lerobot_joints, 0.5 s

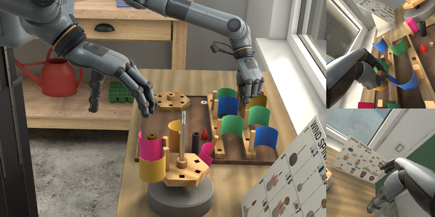R joints 53 123 -59 134 -108 30 -131, 465 -294 379, 22 1 -98, 97 6 22, 96, tips 17 -13 122, 29 106 123, 6 107 125, -18 107 121. L joints 19 53 -23 75 90 -54 -54, 577 385 93, 2 -6 -100, -68 73 -6, 0, tips 15 -35 123, 24 -55 125, 6 -45 63, -14 -43 56. Torso joints 780. Base. Camera 828 -1047 812, -31 83 -47, 93 36 2
{"right_j1.pos": 52.9, "right_j2.pos": 123.5, "right_j3.pos": -58.9, "right_j4.pos": 134.3, "right_j5.pos": -108.1, "right_j6.pos": 29.5, "right_j7.pos": -131.2, "right_grip.pos": 100, "right_thumb_x.pos": 16.9, "right_thumb_y.pos": -12.8, "right_thumb_z.pos": 121.9, "right_index_x.pos": 29.1, "right_index_y.pos": 106.0, "right_index_z.pos": 123.5, "right_middle_x.pos": 5.6, "right_middle_y.pos": 107.0, "right_middle_z.pos": 124.6, "right_ring_x.pos": -18.0, "right_ring_y.pos": 106.8, "right_ring_z.pos": 121.1, "left_j1.pos": 18.7, "left_j2.pos": 53.4, "left_j3.pos": -22.7, "left_j4.pos": 74.9, "left_j5.pos": 90.4, "left_j6.pos": -54.1, "left_j7.pos": -54.3, "left_grip.pos": 0, "left_thumb_x.pos": 15.4, "left_thumb_y.pos": -34.7, "left_thumb_z.pos": 123.0, "left_index_x.pos": 24.2, "left_index_y.pos": -55.5, "left_index_z.pos": 124.8, "left_middle_x.pos": 5.6, "left_middle_y.pos": -45.2, "left_middle_z.pos": 63.3, "left_ring_x.pos": -13.6, "left_ring_y.pos": -43.2, "left_ring_z.pos": 56.1, "t1.pos": 780.4, "forward.pos": 0.0, "left.pos": 0.0, "turn_left.pos": 0.0}

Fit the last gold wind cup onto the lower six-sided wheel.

{"right_j1.pos": 52.9, "right_j2.pos": 123.5, "right_j3.pos": -58.9, "right_j4.pos": 134.2, "right_j5.pos": -108.0, "right_j6.pos": 29.4, "right_j7.pos": -131.3, "right_grip.pos": 100, "right_thumb_x.pos": 16.8, "right_thumb_y.pos": -12.7, "right_thumb_z.pos": 121.9, "right_index_x.pos": 29.1, "right_index_y.pos": 105.9, "right_index_z.pos": 123.5, "right_middle_x.pos": 5.6, "right_middle_y.pos": 107.0, "right_middle_z.pos": 124.6, "right_ring_x.pos": -18.0, "right_ring_y.pos": 106.8, "right_ring_z.pos": 121.1, "left_j1.pos": 17.6, "left_j2.pos": 58.7, "left_j3.pos": -20.7, "left_j4.pos": 86.4, "left_j5.pos": 89.6, "left_j6.pos": -57.0, "left_j7.pos": -45.8, "left_grip.pos": 0, "left_thumb_x.pos": 18.9, "left_thumb_y.pos": -51.4, "left_thumb_z.pos": 117.3, "left_index_x.pos": 22.3, "left_index_y.pos": -37.0, "left_index_z.pos": 116.1, "left_middle_x.pos": 5.6, "left_middle_y.pos": -45.2, "left_middle_z.pos": 63.2, "left_ring_x.pos": -13.4, "left_ring_y.pos": -43.3, "left_ring_z.pos": 56.1, "t1.pos": 780.3, "forward.pos": -0.1, "left.pos": 0.0, "turn_left.pos": 0.0}
